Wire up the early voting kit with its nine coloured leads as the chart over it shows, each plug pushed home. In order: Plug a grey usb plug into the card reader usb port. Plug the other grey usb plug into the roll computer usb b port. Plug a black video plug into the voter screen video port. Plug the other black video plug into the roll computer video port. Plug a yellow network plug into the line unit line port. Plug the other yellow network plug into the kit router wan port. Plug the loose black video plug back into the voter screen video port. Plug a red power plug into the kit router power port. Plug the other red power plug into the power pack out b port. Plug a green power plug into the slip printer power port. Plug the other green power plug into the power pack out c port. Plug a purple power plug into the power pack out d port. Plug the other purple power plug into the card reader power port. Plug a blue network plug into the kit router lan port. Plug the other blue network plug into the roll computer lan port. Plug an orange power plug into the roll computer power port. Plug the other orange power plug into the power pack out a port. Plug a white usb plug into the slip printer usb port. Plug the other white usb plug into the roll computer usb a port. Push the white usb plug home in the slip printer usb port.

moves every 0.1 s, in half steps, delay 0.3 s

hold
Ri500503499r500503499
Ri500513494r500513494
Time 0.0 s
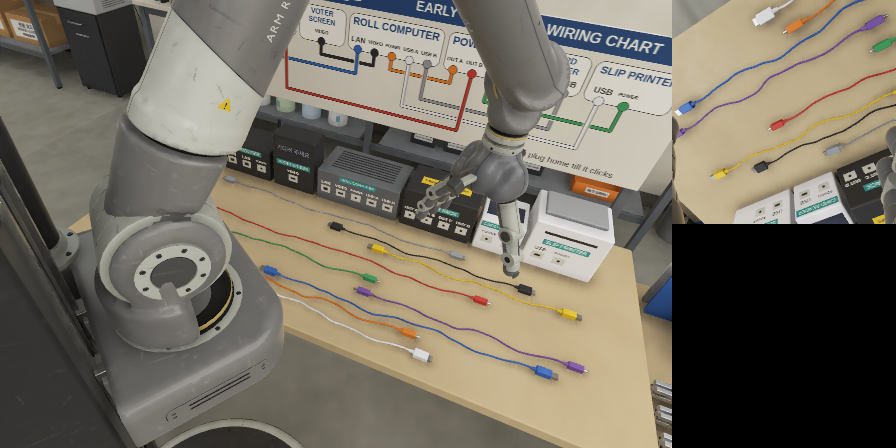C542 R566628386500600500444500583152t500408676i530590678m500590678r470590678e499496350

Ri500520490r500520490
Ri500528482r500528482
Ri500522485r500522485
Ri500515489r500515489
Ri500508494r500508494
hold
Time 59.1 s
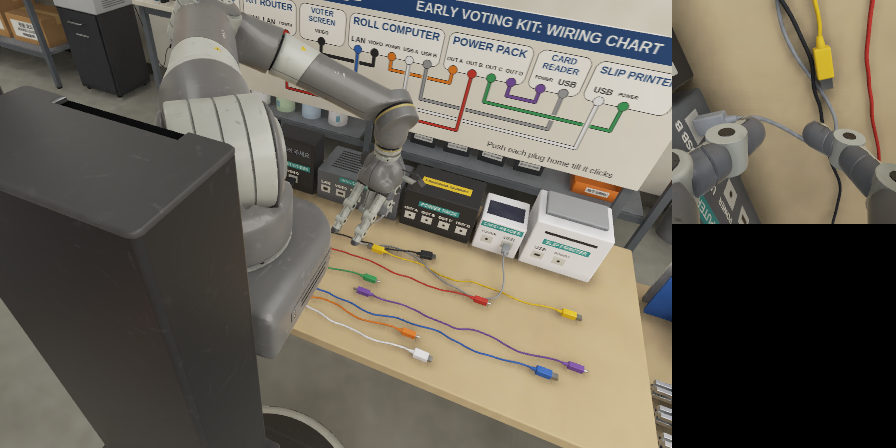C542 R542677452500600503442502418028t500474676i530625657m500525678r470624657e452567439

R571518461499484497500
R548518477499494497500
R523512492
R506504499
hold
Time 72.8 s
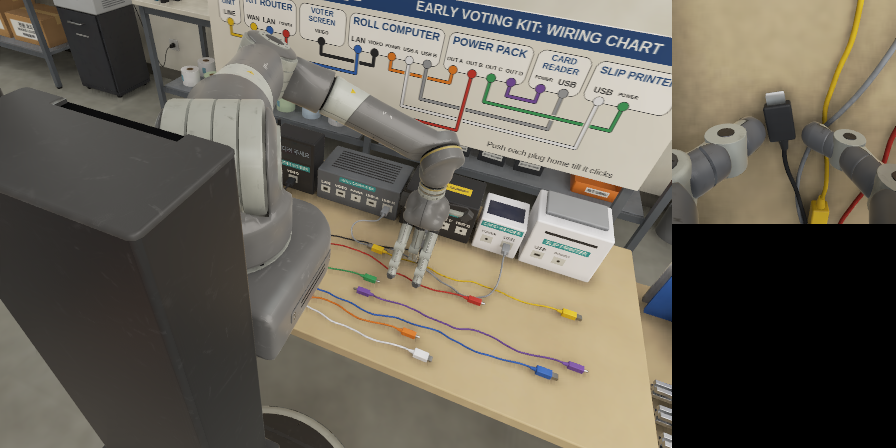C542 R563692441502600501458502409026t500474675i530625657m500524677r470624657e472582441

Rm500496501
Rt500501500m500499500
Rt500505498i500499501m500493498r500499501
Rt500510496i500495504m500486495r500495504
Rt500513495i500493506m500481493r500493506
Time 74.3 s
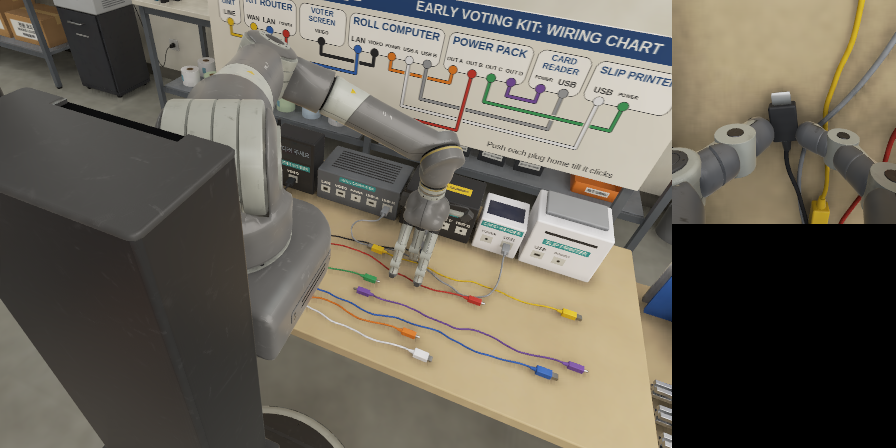C542 R563692441503600501458502409016t500480675i530606671m500519677r470605670e472582441

R480454508i500495502r500496503
R466448513498498499500
R453446519499494497500i500495502r500497501e443470497
R446456521499484494500e425484492
R441476522497470491500
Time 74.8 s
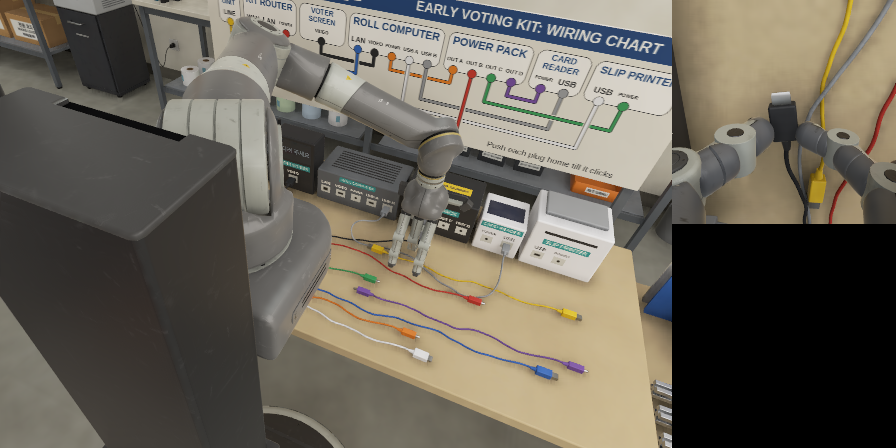C542 R559682443503600501459502409016t500480675i530598675m500519677r470597676e466575441

R440490524497458486500
R437496524499452484500
R437500524500450483500e400530462
R437500524503450482500e398534454
R438500523504450483500e404536448
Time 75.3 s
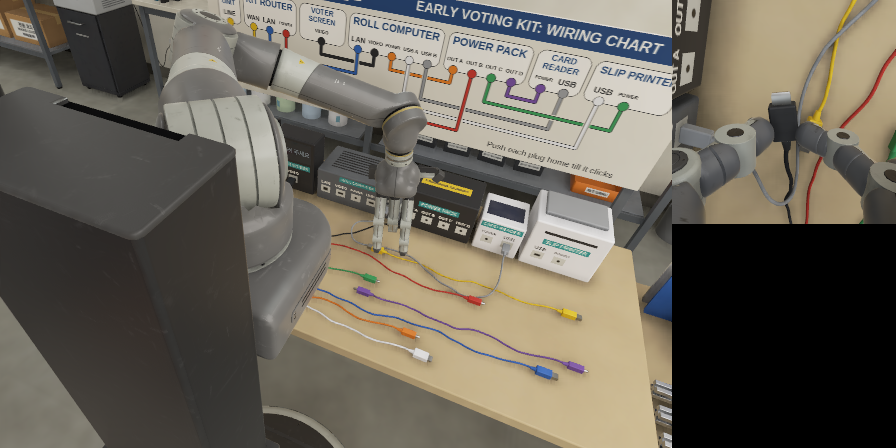C542 R545676449512599502484504401016t500480675i530595676m500519677r470594676e446574438

R438500523506450485500e414534445
R438500523507450486500e423536442
R438500523509450487500
R439502521512450486500
R439502521514450487500
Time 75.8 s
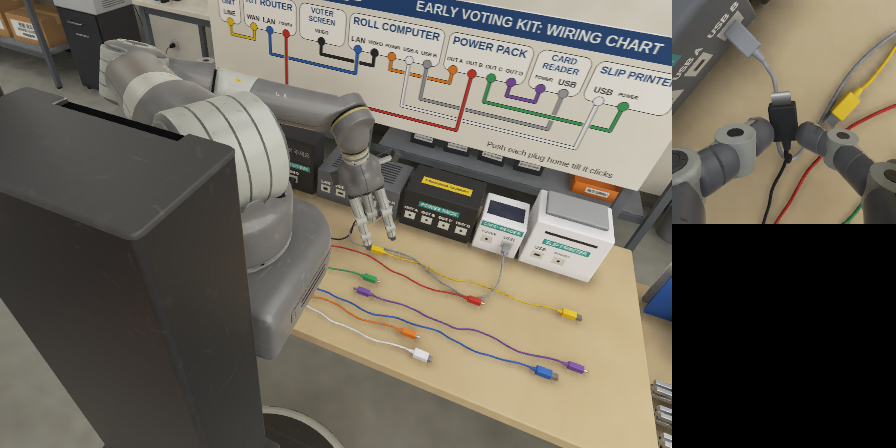C542 R525675456525595517538506408016t500480675i530595676m500519677r470595676e415585421

R442502521512450489500
R445502523513452492500e470516462
R458508529513460495500e489504485
R481520538508474498500e508498510
R500526539503488499500e522490528
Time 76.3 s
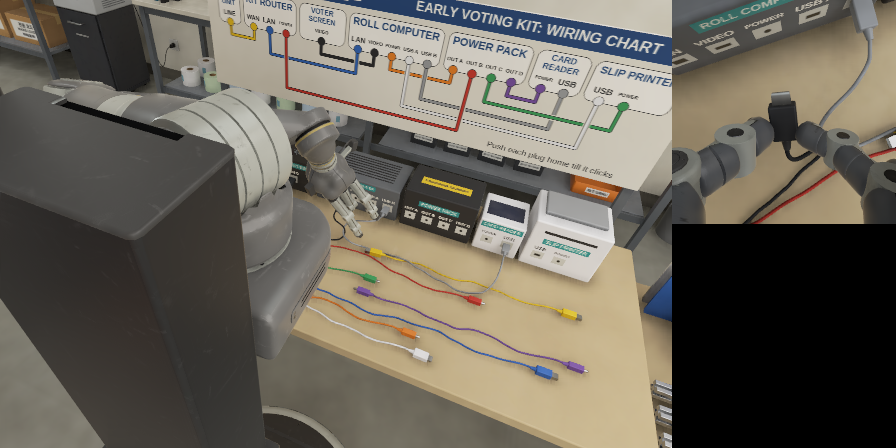C542 R510675462524590537575508434016t500480675i530595676m500519677r470595676e403593408

R509522533502496501500e522490528
R508512520e515496517
hold
hold
R500500500
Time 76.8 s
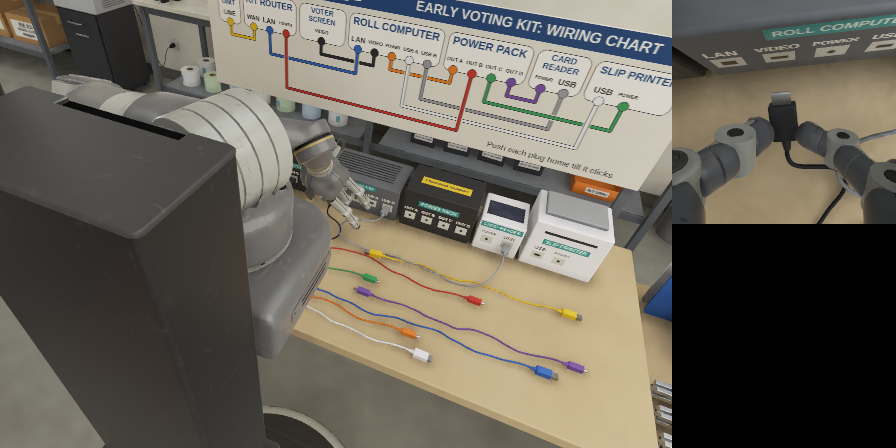C542 R507680472518587545585509448016t500480675i530595676m500519677r470595676e404592409

hold
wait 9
R501502503494500501500
R503504507488500504500
R505508513479500510500
R507510515474500513500
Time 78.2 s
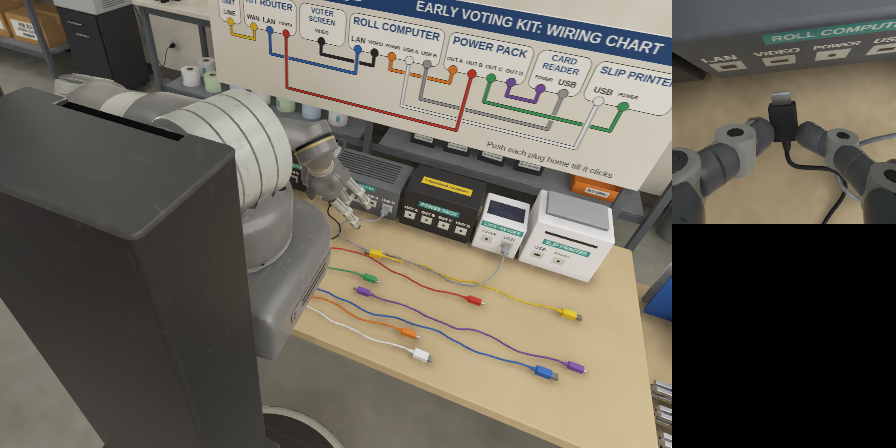C542 R507681472518587546585510448016t500480675i530595676m500519677r470595676e405592410

R509508516471500514500
R507508517469500513500
R507508517472498512500
R509506516479498510500
R508504513487500505500
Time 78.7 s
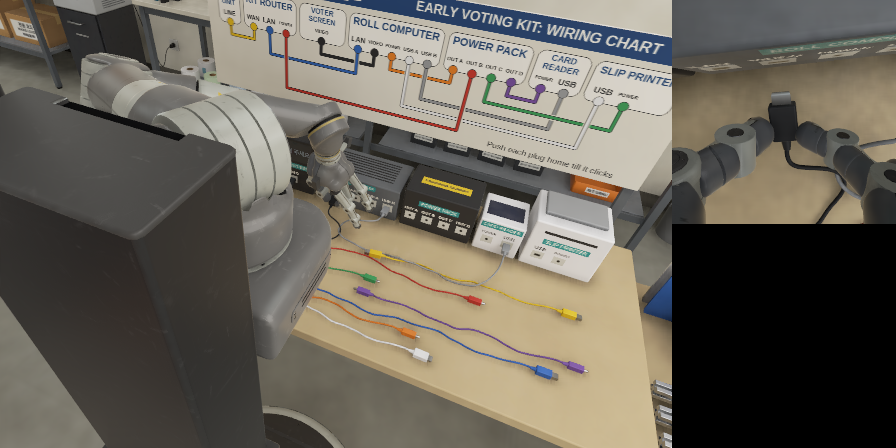C542 R509683475510596527584506446016t500480675i530595676m500519677r470595676e415586421

R505502513
R504500512499500502500
R505500511
R506500509
R504500508
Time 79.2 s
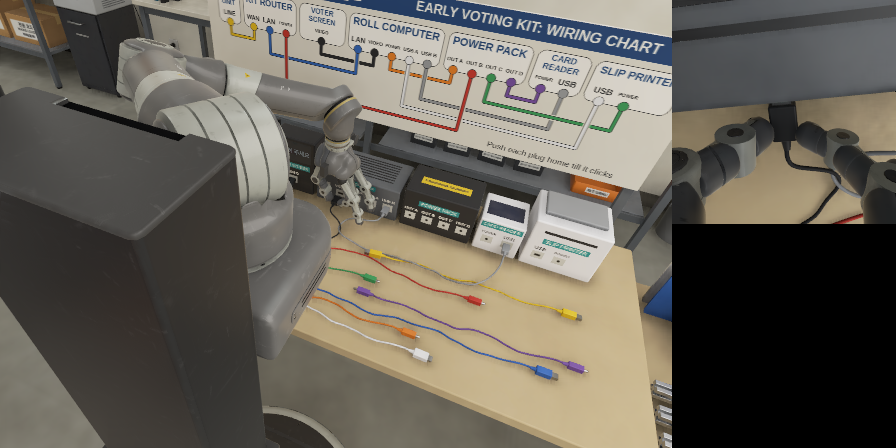C542 R510685479503599510584503446016t500480675i530595676m500519677r470595676e426584428

R503500507
R504498508
hold
R503500507
hold
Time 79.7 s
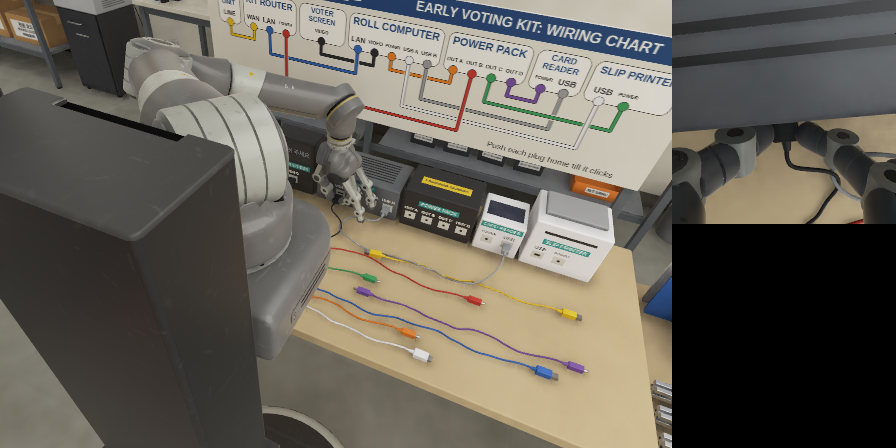C542 R511685481502600509584503446016t500480675i530595676m500519677r470594676e428584429

hold
R501500506
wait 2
R503500507t500513495i500501500m500479492r500501500
R503500509t500520491m500469486r500502499
R505500513t500522490m500467484r500501500
R506500516i500499500
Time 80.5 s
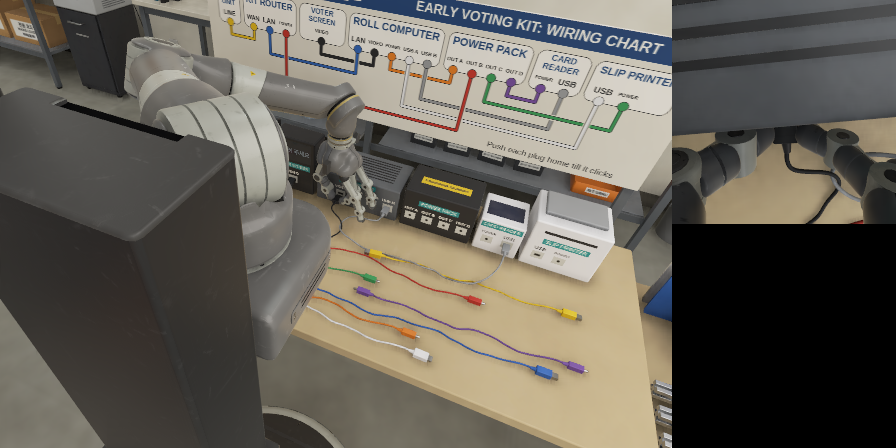C542 R511685481502600509584503446015t500481675i530595676m500519677r470594676e428583430

R508500520503502499500r500499500
R508500523
R507502515t500515494i500499500m500479490r500499500
R508500513t500515494
hold
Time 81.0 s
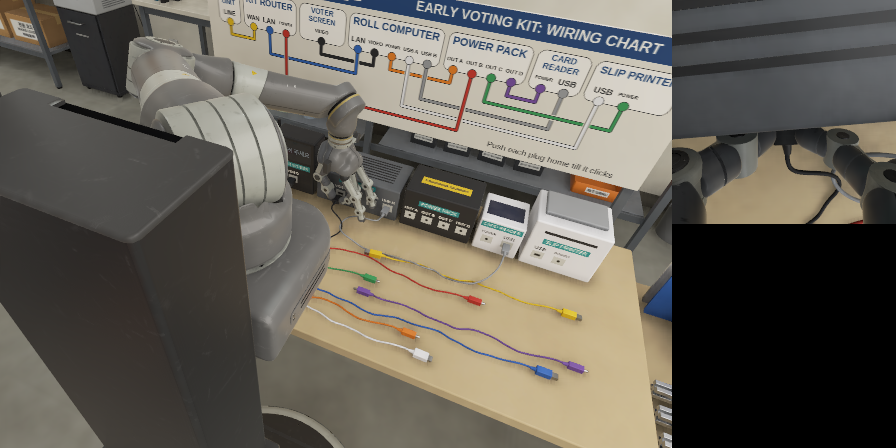C542 R512685483502599510584503446000t500488672i530595676m500506673r470595676e429583430

Rt500516493m500478489
Rt500517492m500477488
R502502501500500500500
hold
hold
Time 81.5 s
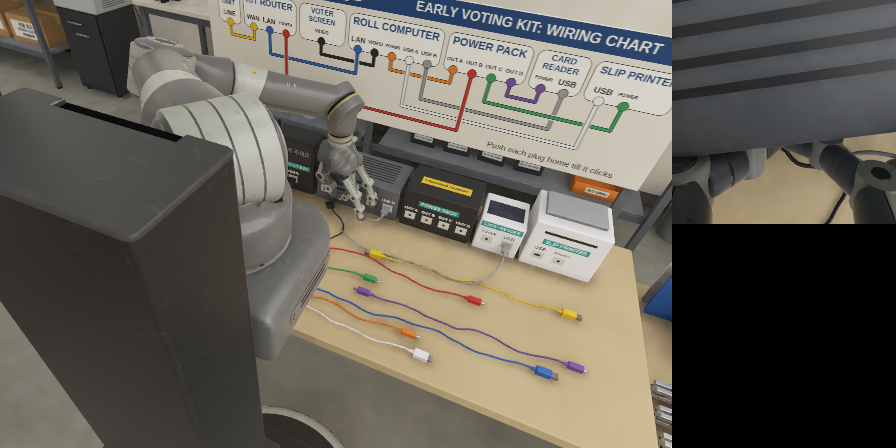C542 R512685483503599510582503443000t500489673i530595676m500506674r470594676e429584430

Rt500517492
hold
hold
Rm500476487
hold
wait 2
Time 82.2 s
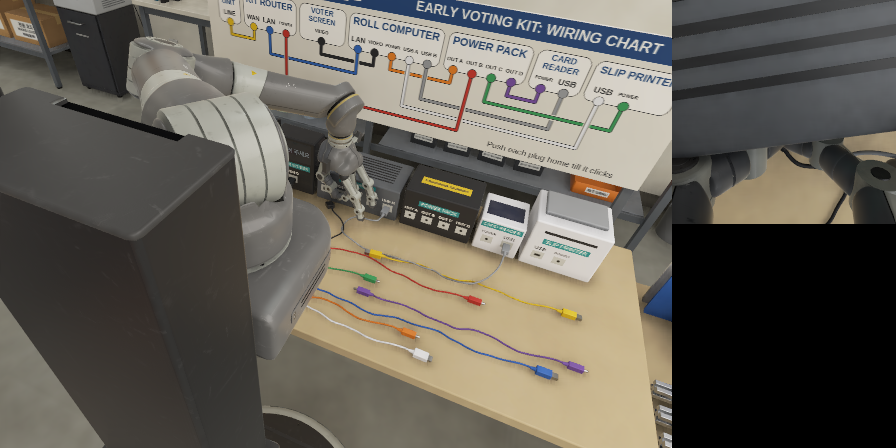C542 R512685483504599510582503442000t500490673i530595676m500507674r470594676e429584430

hold
Rt500512494i500505498m500483491r500506498
Rt500498499i500509496m500500499r500515492
Rt500486502i500521489m500515503r500522487
Rt500484502i500518489m500517504r500520487
Rt500483503i500516489r500515490
Rt500486502i500512489m500508502r500510492
R499498504t500489501i500514488r500506495
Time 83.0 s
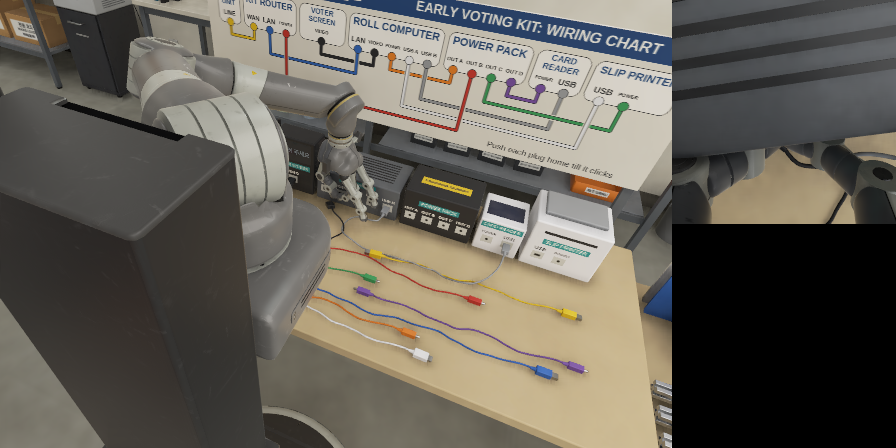C542 R512685483504599510582503442000t500487674i530604672m500509674r470607670e429584430

Ri500513488
Rr500505496
Rt500498500i500502498
Rt500499500i500501499r500503497
Rt500501500
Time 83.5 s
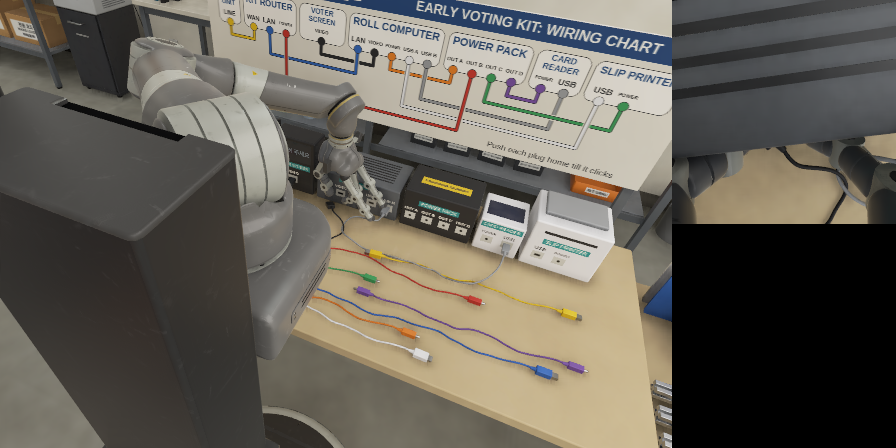C542 R513685483503599510582503443032t500469676i530624658m500524678r470621660e429584430

Rt500502500
R499494502t500503500
R497486498t500503500
R494472488t500503500
R492462477499504502500
R490464476497516501500
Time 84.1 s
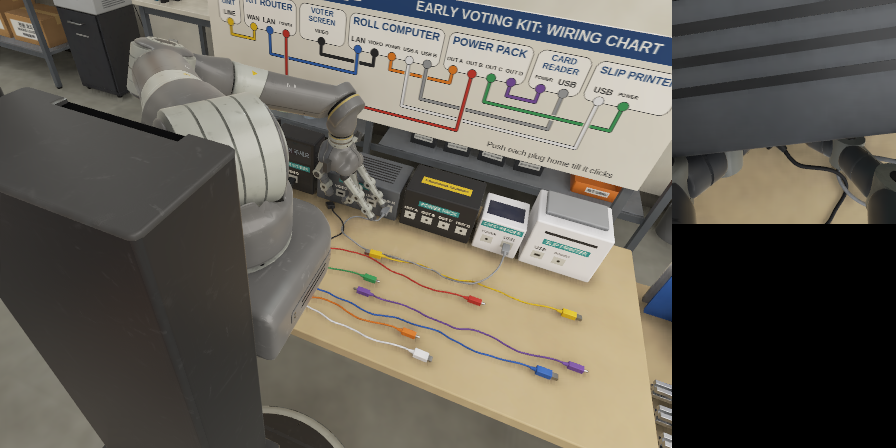C542 R512685483503599510582503443031t500470676i530624658m500524678r470625656e429583430

R492476480497532501500
R489488478496546502500
R486496468495558504500e489482495
R487498469495564504500
R492500477495562504500
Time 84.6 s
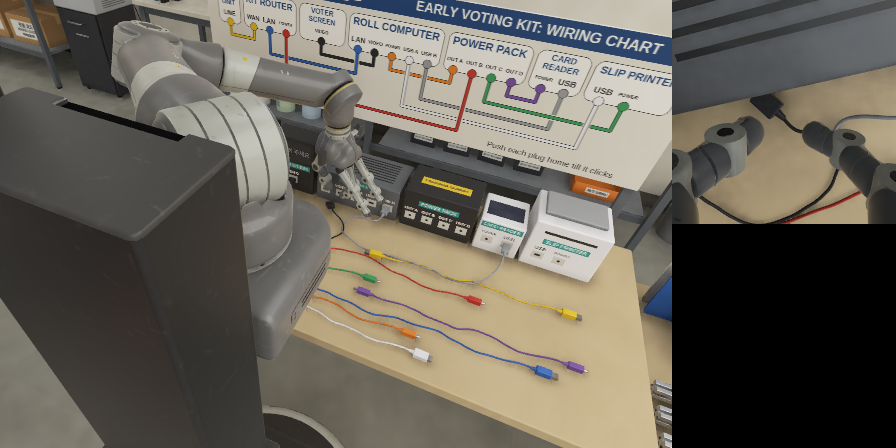C542 R510677479504599509574503433028t500473676i530624658m500524678r470625656e425576429

R493502485497562505500
R495502489498564503500
R495500489498564503500e507484505
R497498491499562504500
R499502494499562504500
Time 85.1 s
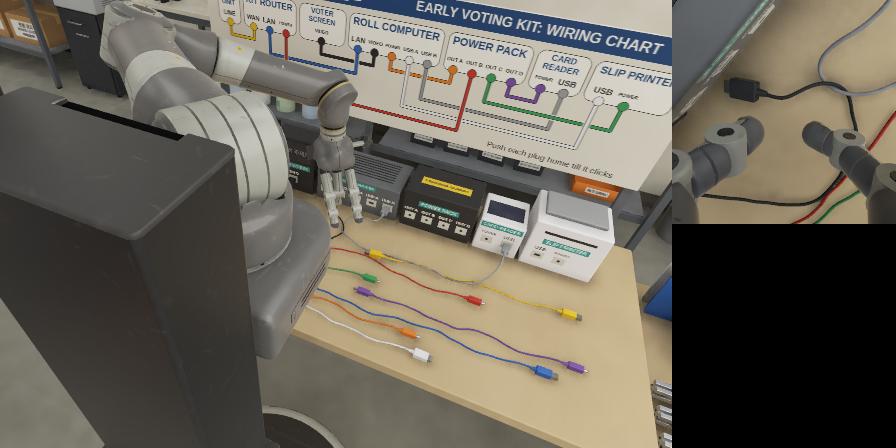C542 R507676471503600503517502402028t500473676i530624658m500524678r470625656e424568428

R503502499499564504500
R502498504501564506500e519482508
R501500503501562506500
R504500505502562504500
R506498509502564504500
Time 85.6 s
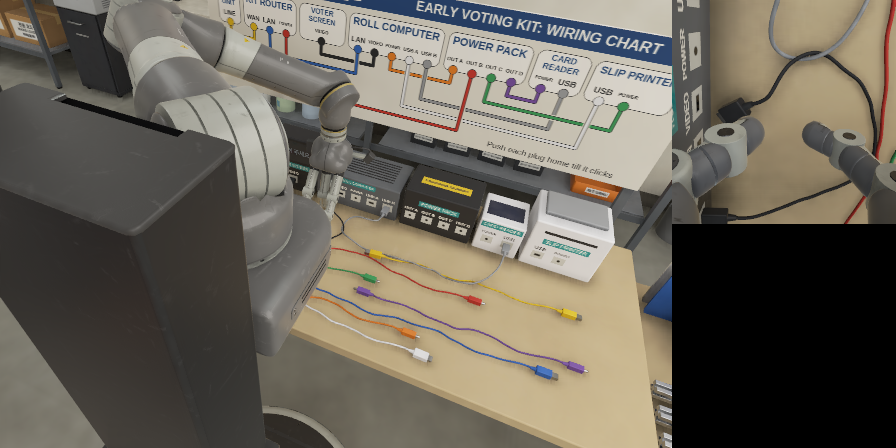C542 R507676470501600501462501407028t500473676i530624658m500524678r470625656e427563430

R505502511502562504500
R507500515503562502500e514488505
R507500515503564502500e508494503
R506500516503564502500
R507500517504562501500
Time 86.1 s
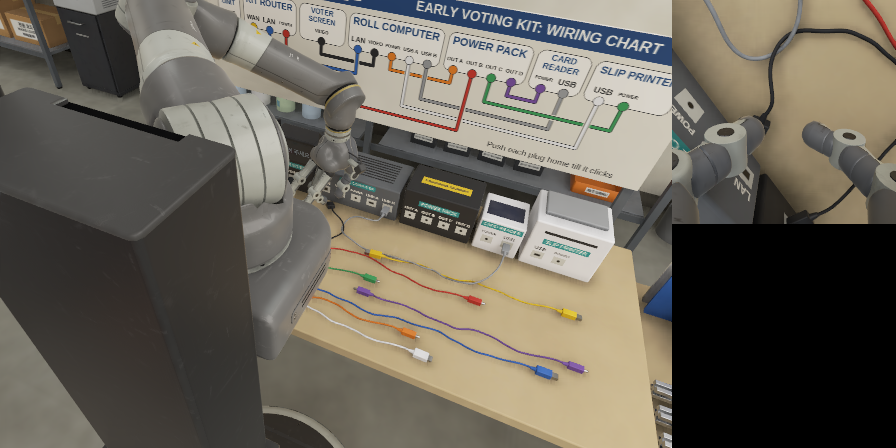C542 R507677472498600504415500447028t500473676i530624658m500524678r470625656e432558432

R507500517504560501500
R510500524504550501500
R515500535503536499500
R512500528501518498500
hold
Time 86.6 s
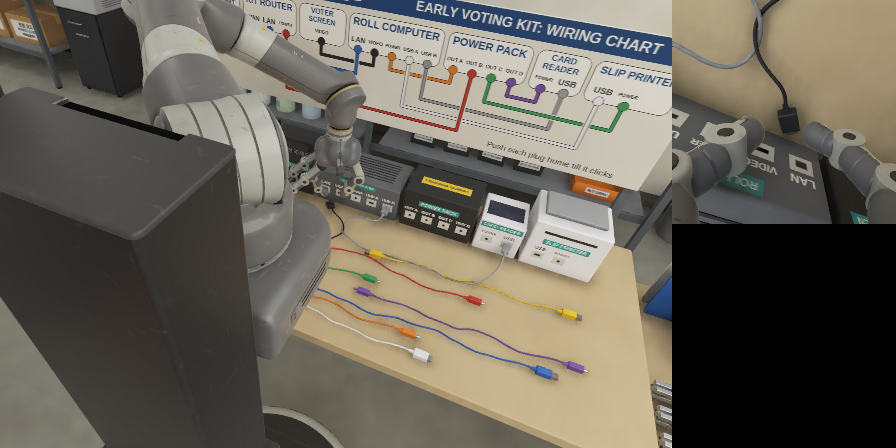C542 R509677477500600508400499505028t500473676i530624658m500524678r470625656e435555433

hold
hold
hold
R495504497511502498500t500506500i500501499m500495500e483500493
R487506494524504497500
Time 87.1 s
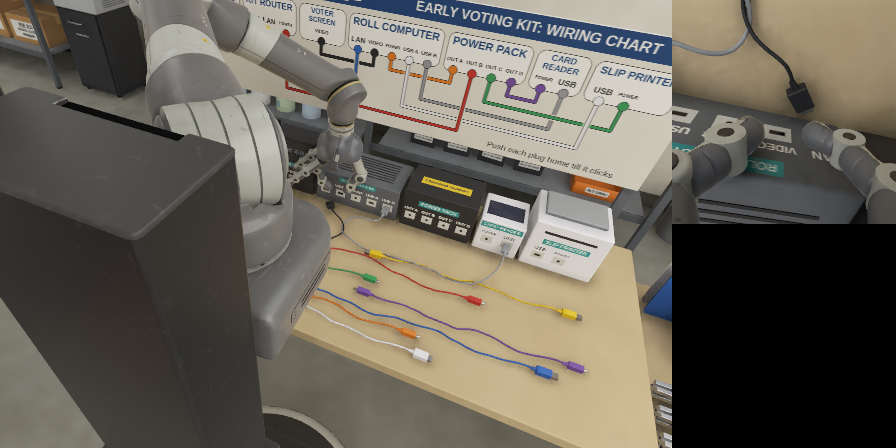C542 R512677482502600510403500522028t500473676i530624658m500524678r470625656e437556434

R482506490529504496500m500495500
R484508489533504494500t500501500i500501499m500498500r500499501e476480486
R484510489536504493500t500506498i500499500m500491497r500497503e488472489
R485508490533504494500t500502499i500501499m500497499r500499501e495484494
R488506489528504495500t500508497i500500499m500490496r500496504e483504493
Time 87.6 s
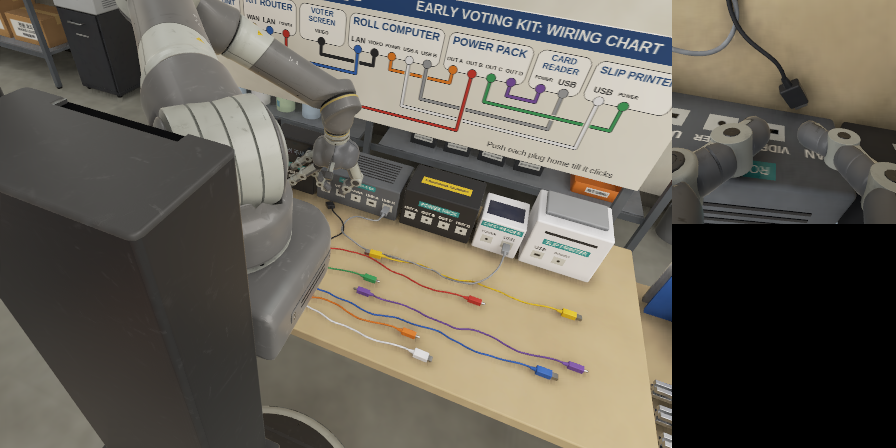C542 R509678481504597524403498525019t500478676i530623658m500520678r470625656e433554432

R492504494518502495500t500500501i500505496m500501501r500501499e485512494
Rt500504499i500502498m500494498r500498501e492508497
Rt500498502i500505495m500505503r500502498
Ri500505496m500504502r500502498
R501500498t500495501i500503497m500508502
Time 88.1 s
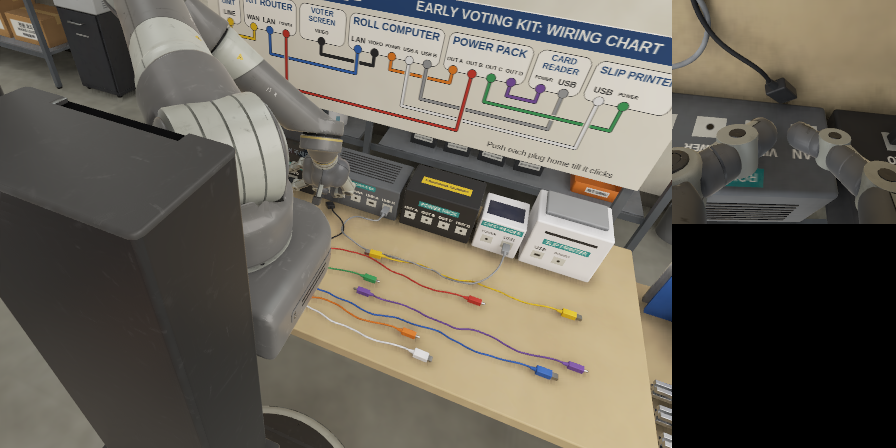C542 R506679479510587549404496527006t500483674i530619662m500512675r470622659e429552429

R502502497503494499500t500491500m500510500
R507506493507486500500t500492500i500505496m500508500
R512514486513474499500i500503497
R514518483517464500500
R516520480520460502500i500505496
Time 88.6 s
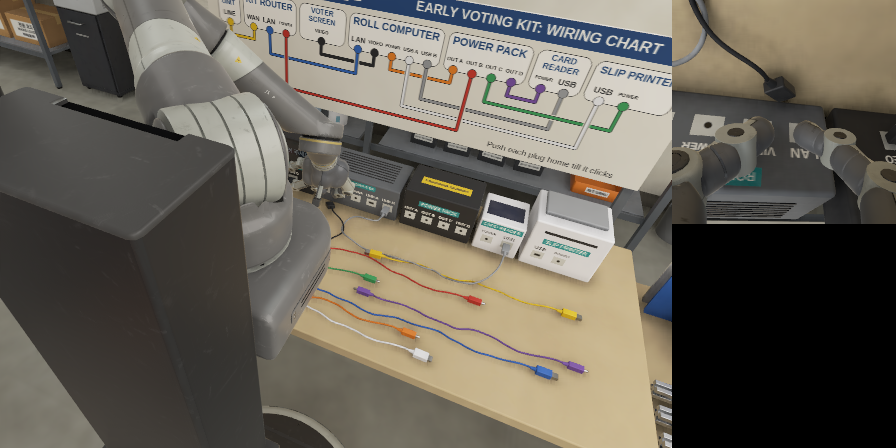C542 R506680479510586550403496525017t500479676i530619662m500519678r470624657e429553430

R518522481522458503500i500503497e585552535
R517522483521460505500e593552530
R513524485517464507500i500505496
R510524492511476505500i500503497
R504526501508488503500
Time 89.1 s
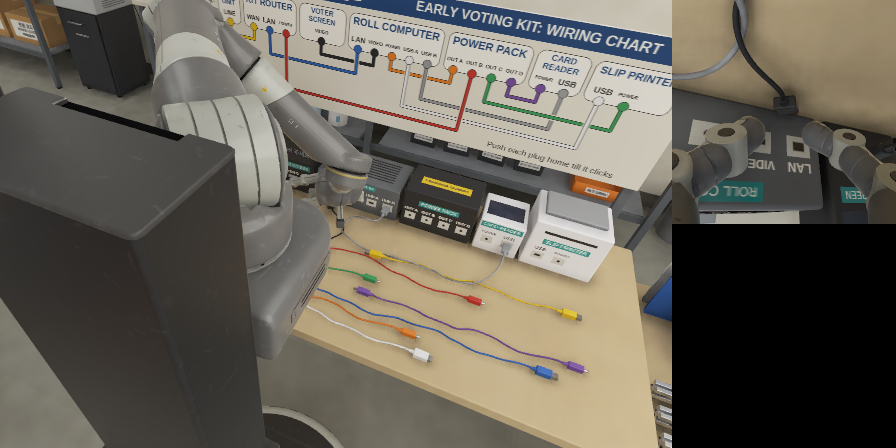C542 R510684475491577563400495492028t500473676i530621661m500524678r470625657e443564437

R497524508i500505496
R496520512500498500500i500503497
R497512515i500503497
R496506517i500505496
R494506515i500505496
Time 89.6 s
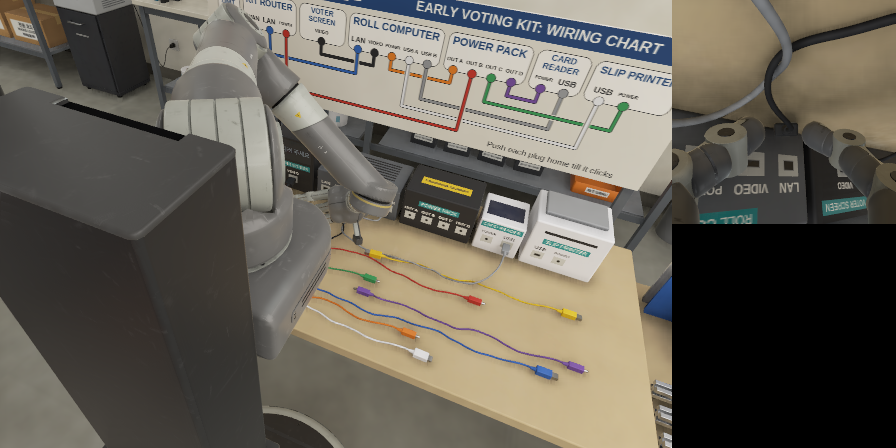C542 R511691474476570567404493473028t500473676i530619662m500524678r470625657e458573440

R493506517i500505496
R494506515t500498501i500505496
R495506511t500500501m500498500
R498506506t500503501m500496500
R498506503i500501499
